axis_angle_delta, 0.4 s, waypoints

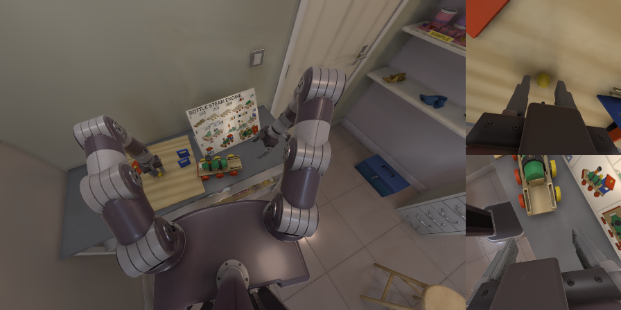R 426 -223 169, 2 49 -87, 100 -3 1, 94. L 454 325 42, -2 0 -100, 33 -94 0, 44. Base. Camera 10 -13 837, 51 -10 -85, -19 -98 0

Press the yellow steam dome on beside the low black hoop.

right position: 0.0 0.0 0.0
left position: -0.1 -0.1 -2.2; rotation: 0.48 -0.58 -0.66 0.8
base: 0.0 0.0 0.0
